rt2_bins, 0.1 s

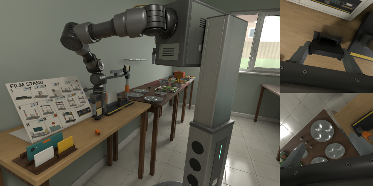R 543 -250 369, 0 0 -100, 0 100 0, 110. L 455 343 62, 0 0 -100, 50 -87 0, 75. Camera -455 720 417, 77 -60 -23, -61 -79 4

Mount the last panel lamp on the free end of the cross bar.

0 128 128 128 128 128 128 0 128 127 132 128 128 128 104
